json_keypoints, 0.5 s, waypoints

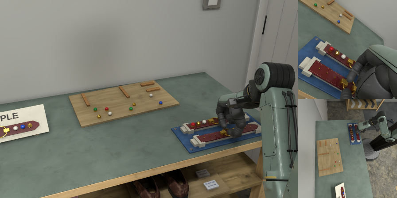R 389 -211 890, 0 0 -100, 91 -41 0, 7, tips 22 37 129, 23 75 131, 8 52 89, -13 49 80. Base. Camera -10 431 1393, 68 -56 -48, -64 -77 -1
{"arm": {"points": [389.5, -211.1, 1010.0, 377.0, -205.7, 890.0, 401.8, -216.8, 890.0], "thumb": [22.4, 37.4, 128.7], "index": [23.5, 75.1, 131.1], "middle": [7.8, 52.2, 89.4], "ring": [-13.3, 48.5, 79.8]}, "base": [0.0, 0.0, 0.000]}

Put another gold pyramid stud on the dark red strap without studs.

{"arm": {"points": [432.5, -201.6, 1025.7, 419.9, -196.5, 905.7, 445.0, -207.4, 905.7], "thumb": [22.6, 37.0, 128.6], "index": [23.5, 75.2, 130.4], "middle": [7.5, 52.4, 88.8], "ring": [-13.3, 48.5, 79.9]}, "base": [0.1, 0.1, 0.000]}
